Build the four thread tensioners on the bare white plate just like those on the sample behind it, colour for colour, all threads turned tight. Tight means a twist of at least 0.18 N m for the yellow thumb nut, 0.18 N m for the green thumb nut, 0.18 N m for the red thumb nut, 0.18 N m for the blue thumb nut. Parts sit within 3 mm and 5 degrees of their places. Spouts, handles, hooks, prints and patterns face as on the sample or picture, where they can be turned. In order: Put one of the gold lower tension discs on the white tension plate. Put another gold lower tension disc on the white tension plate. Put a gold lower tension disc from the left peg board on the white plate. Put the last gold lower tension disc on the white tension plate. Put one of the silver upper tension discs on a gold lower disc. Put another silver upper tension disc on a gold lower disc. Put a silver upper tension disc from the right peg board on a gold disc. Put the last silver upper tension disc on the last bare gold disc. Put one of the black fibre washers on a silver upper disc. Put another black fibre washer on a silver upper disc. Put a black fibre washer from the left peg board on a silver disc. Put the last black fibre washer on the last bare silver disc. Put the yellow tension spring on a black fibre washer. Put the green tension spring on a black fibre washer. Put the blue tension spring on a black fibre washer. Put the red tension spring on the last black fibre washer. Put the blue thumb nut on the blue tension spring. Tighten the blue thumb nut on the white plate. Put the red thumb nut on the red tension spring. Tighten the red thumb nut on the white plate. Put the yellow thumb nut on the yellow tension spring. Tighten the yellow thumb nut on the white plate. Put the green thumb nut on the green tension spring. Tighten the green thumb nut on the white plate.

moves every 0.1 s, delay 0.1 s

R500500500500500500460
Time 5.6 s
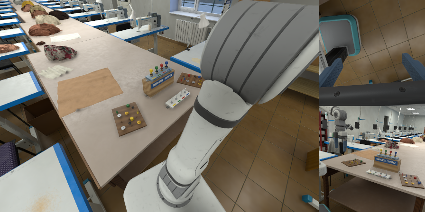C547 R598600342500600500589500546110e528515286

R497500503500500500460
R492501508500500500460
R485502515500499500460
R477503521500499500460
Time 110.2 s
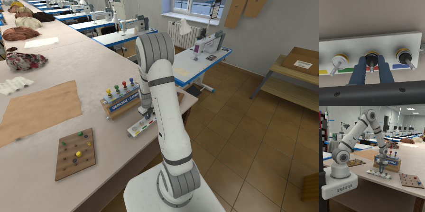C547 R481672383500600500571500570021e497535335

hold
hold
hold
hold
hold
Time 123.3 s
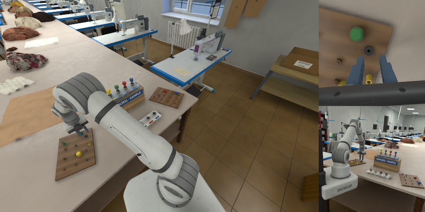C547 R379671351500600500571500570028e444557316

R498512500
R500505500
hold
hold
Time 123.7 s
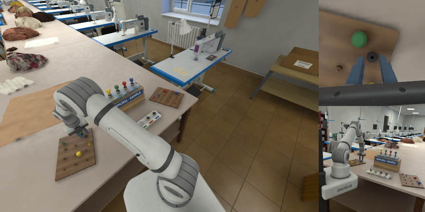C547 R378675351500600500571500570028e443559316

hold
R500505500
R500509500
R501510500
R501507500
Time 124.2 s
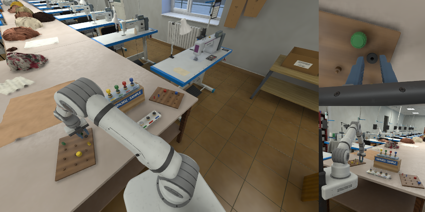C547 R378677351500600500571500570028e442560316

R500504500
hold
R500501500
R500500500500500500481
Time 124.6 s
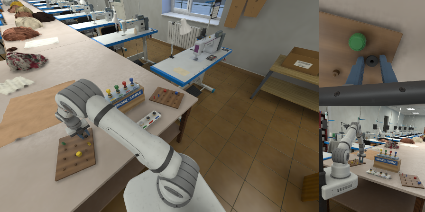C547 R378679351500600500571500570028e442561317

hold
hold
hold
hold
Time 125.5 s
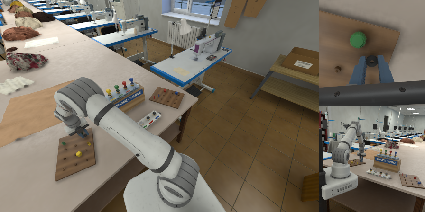C547 R380674351500600500571500570020e445557316

R532475508
R541478510
R545483511
R547487512
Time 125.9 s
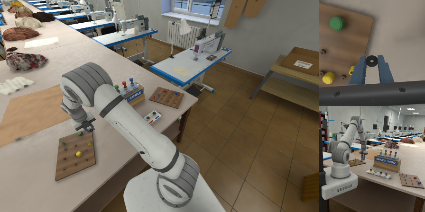C547 R394665354499600500571500570020e453548316

R548490512
R548491512
R548492512
R548493511
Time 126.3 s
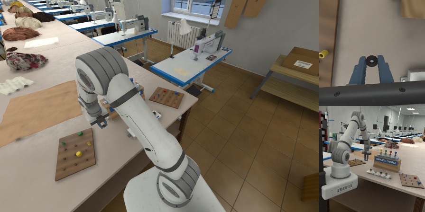C547 R417660360499600500571500570020e468536317

R548495512
R549496512
R549497512
R549497512
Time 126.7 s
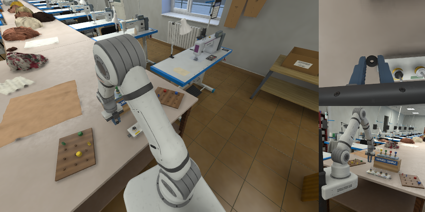C547 R436659364499600500571500570020e477532318

R548499512
R548500512
R545501511
R540502510
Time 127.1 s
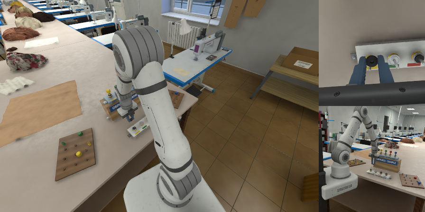C547 R457658369499600500571500570020e488528319

R532505508
R524507506
R513507503
R504506501
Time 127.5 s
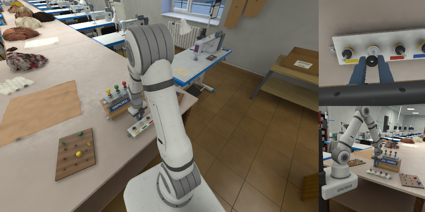C547 R469661372500600500571500570020e494527322

R500504500
hold
hold
hold
R500500500
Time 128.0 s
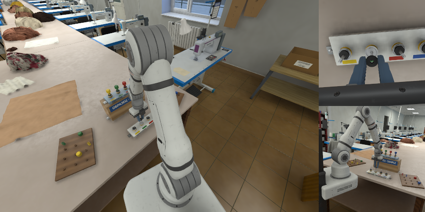C547 R470662372500600500571500570020e494528323

R500502500
R500503499
R500504499
R500504500
hold
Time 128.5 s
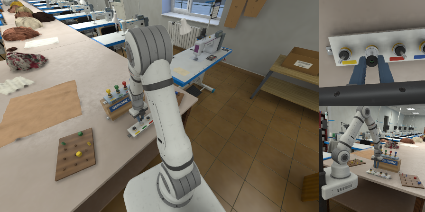C547 R470663372500600500571500570020e493529324

hold
hold
R500505500
R500510500
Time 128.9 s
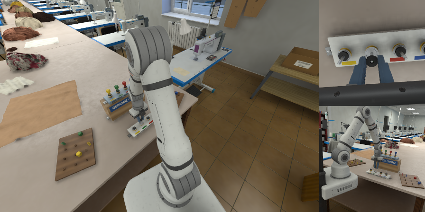C547 R469664372500600500571500570020e493529325

R500512500
R500512500
R500511499
R500510500
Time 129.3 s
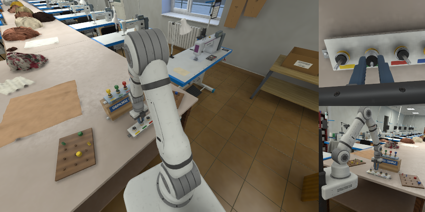C547 R469669372500600500571500570020e491532328

R500506500
R500504500500500500510
R500502500500500500507
R500500500
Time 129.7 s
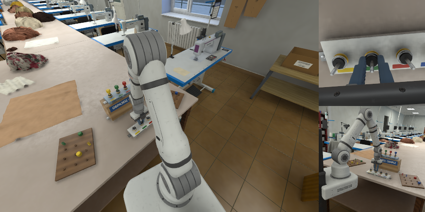C547 R469672372500600500571500570025e491533330

hold
hold
hold
R500493500
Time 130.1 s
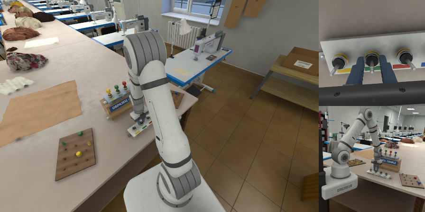C547 R469672372500600500571500570027e491533330

R500485500
R497475498
R491469495500500500492
R478471490
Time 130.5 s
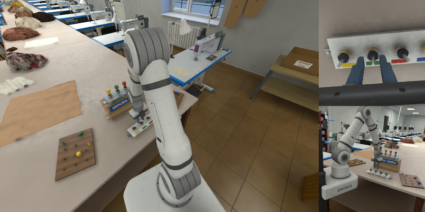C547 R468664371500600500571500570027e492530325

R465476484
R457484481
R455489479
R455493479
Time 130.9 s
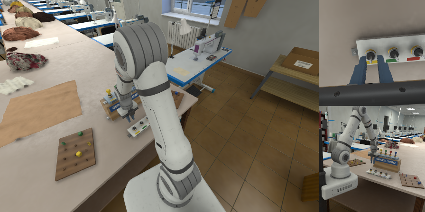C547 R451654364500600501571499570019e488526315

R455496479
R455499479
R454500479
R454502479
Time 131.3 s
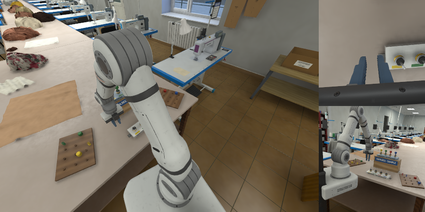C547 R433653356500600500571499570019e482527312

R454504479
R455506479
R455508479
R456512480
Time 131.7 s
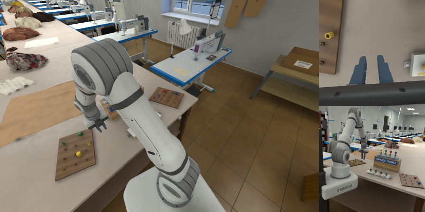C547 R411656346500600500571500570019e467533309

R457515480
R461520482
R466523484
R476524489
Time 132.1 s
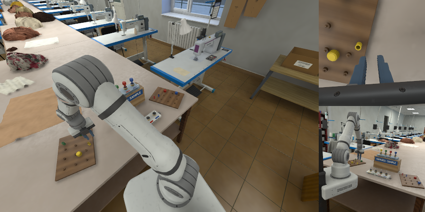C547 R394664338501600500571500570019e455542308

R486523494
R494518497
R498512499
R500506500
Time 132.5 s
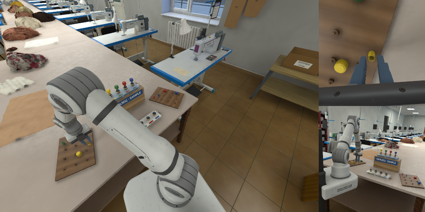C547 R390672336500600500571500570019e450547308

hold
hold
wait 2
R500504500
R500508500
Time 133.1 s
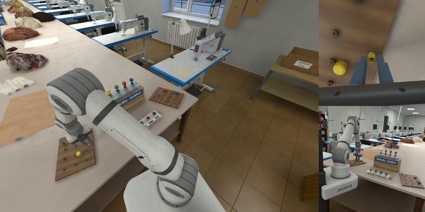C547 R390673337500600500571500570019e449548309

R500509500
R500506500
R500504500
R500502500
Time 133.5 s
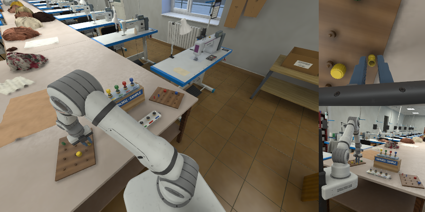C547 R390676337500600500571500570019e447550309

R500501500
R500500500500500500488
hold
hold
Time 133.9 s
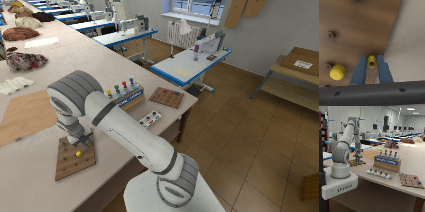C547 R390677337500600500571500570018e447550310

hold
hold
hold
R501493500
R503485501
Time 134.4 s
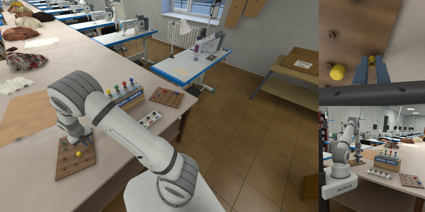C547 R390676337500600500571500570013e448549309

R510477503
R519474507
R531474511
R539476515
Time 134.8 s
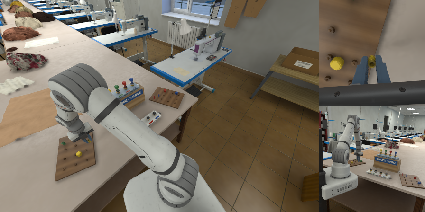C547 R396667339500600500571500570013e457541309

R544481517
R546485517
R547489517
R547491518
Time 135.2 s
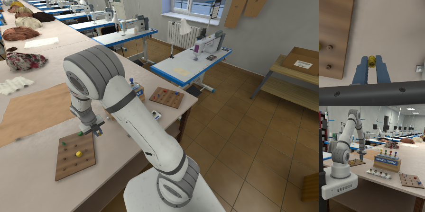C547 R415659346499600500571500570013e470532310

R547493518
R547494518
R548496518
R547498517
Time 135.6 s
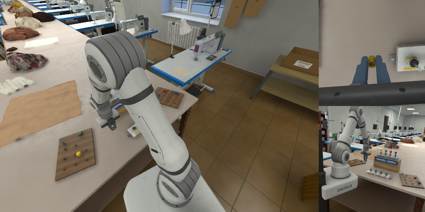C547 R436656353499600500571500570013e482527312

R544500516
R539502515
R531505512
R522507509
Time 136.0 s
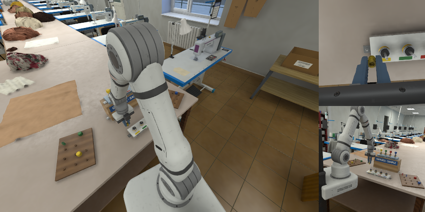C547 R454657360500600500571500570013e490525314

R512507505
R504507501
hold
hold
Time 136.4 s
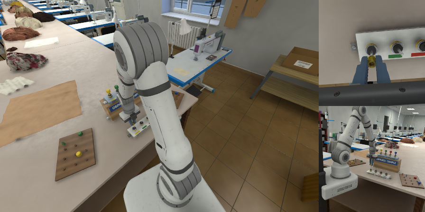C547 R458660361500600500571500570013e490526316

hold
R500503500
R500506500
R501510500
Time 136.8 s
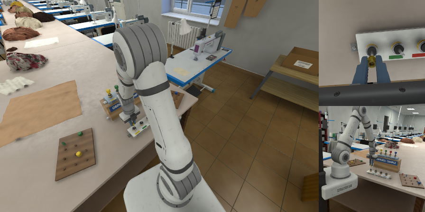C547 R458661361500600500571500570013e490526316

R500512500
R500513500
R500513500
R500510500
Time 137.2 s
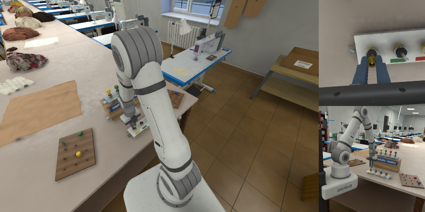C547 R458666361500600500571500570013e487528320

R500507500500500500510
R500503500500500500506
hold
hold
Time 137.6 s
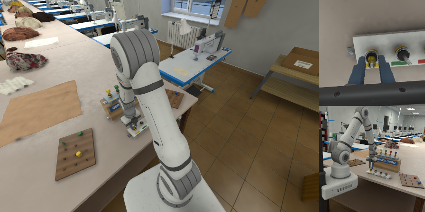C547 R458668361500600500571500570019e486530322

hold
hold
R500493500
R499485500
R496475499
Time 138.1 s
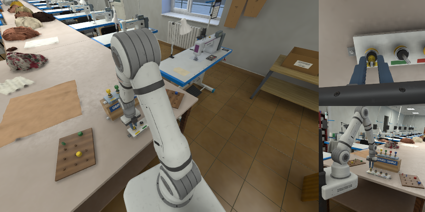C547 R458665361500600500571500570019e487528320

R490468497
R477464494
R465464491
R455470489
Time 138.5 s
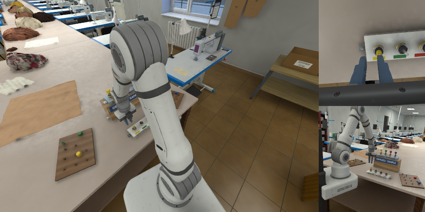C547 R449651359500600500571500570019e489524310

R450477488
R448483488
R447488488
R446492487
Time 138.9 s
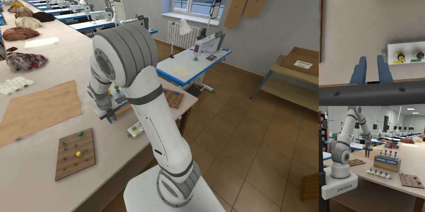C547 R427643354500600500571500570019e482525307

R445495487
R445498487
R446500487
R446503487
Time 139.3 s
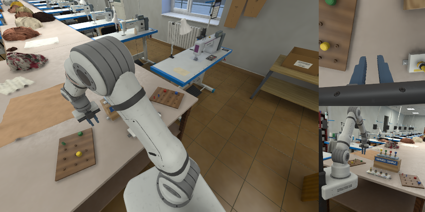C547 R403641349501600500571500570019e469532307

R446506487
R446509488
R447511488
R448515487
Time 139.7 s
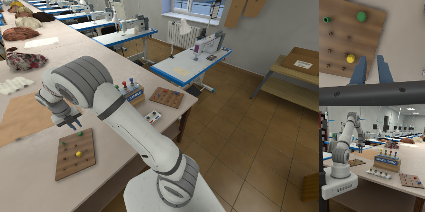C547 R379645344501600500571500570019e453543308

R449520488
R451525489
R455530490
R464534491
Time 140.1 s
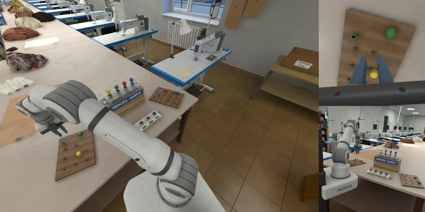C547 R358655339501600500571500570019e438561308

R474535494
R484532497
R491528498
R497520499
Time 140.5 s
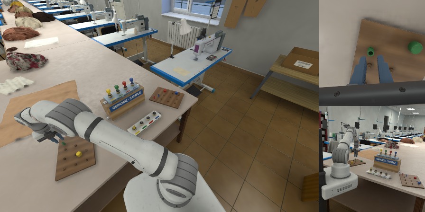C547 R350669337500600500571500570019e430575308

R499512500
R500505501
hold
R501500500
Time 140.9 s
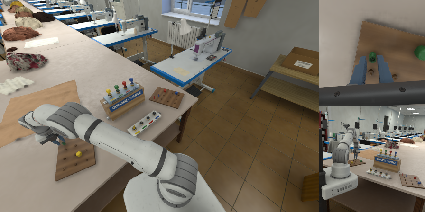C547 R349673337500600500571500570019e430577308

hold
hold
R500504500
R501508501
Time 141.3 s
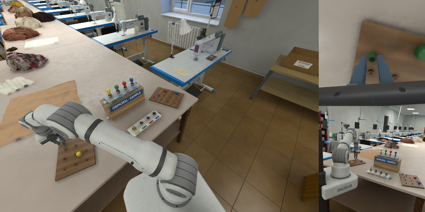C547 R349673337500600500571500570019e429577308

R501509501
R500506500
R500504500
R500502500
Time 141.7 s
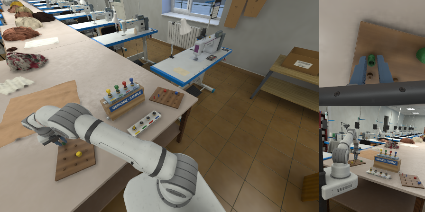C547 R350676337500600500571500570019e429578309

hold
R500500500500500500488
hold
hold
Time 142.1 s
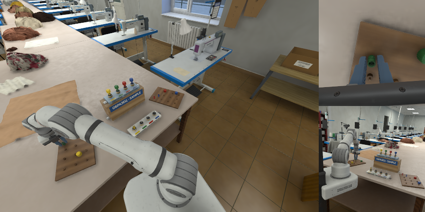C547 R350677337500600500571500570018e429579309

hold
hold
hold
R502493500
R505486501
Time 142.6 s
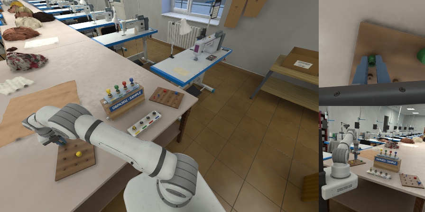C547 R350676337500600500571500570013e429578309

R514480504
R524478507
R536477511
R545480513
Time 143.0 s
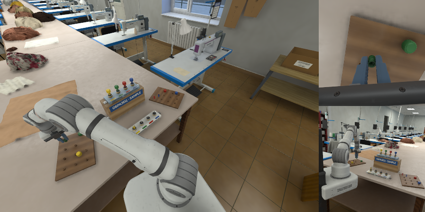C547 R357668339500600500571500570013e433569309

R549484515
R550487515
R550489515
R551490515
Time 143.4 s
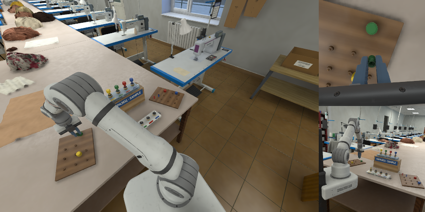C547 R381661346499600500571500570013e449549312

R551492515
R551493515
R551494516
R551495516
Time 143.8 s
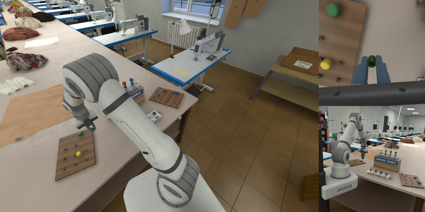C547 R404658353499600500571500570013e463538314

R551496516
R551496515
R551496515
R551497516
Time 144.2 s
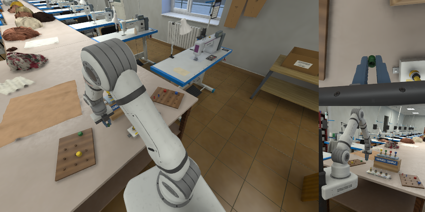C547 R426656359499600500571500570013e475532315

R552499516
R552499515
R551499515
R550500515
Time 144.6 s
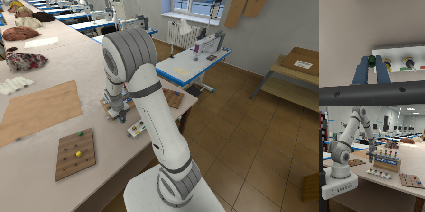C547 R446656365500600500571500570013e484528317

R546502514
R541503512
R532504510
R524506507
